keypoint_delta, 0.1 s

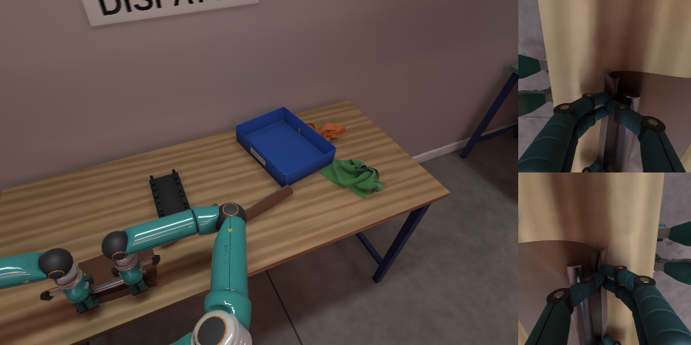R -354 950 424, 0 100 0, 39 0 -92, 0, tips 0 -8 145, 12 3 146, -12 4 147. L -487 950 373, 0 100 0, -39 0 92, 0, tips 0 10 145, 12 -3 146, -12 -2 146. Base. Camera 977, 1 72 69, 100 -1 0

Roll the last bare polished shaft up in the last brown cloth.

R499494502499500504503500496t500507497i500494497m500494497 L499494502499500499499500499t500494498i500505498m500505498 B500500500
